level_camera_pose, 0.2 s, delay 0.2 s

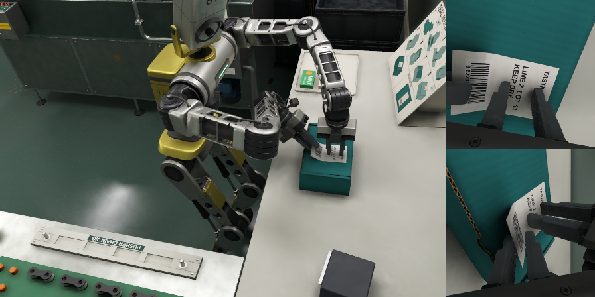R 182 970 959, 68 62 -39, 61 -78 -16, 13. L 248 980 938, 3 100 -1, 97 -3 -25, 28. Base. Camera 1072, -8 70 71, 99 11 0
R545743490568562461561422484013 L562745485503600499597497475028 B500500500

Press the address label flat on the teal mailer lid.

R544742490568562461562423484013 L562746485503600499597497475028
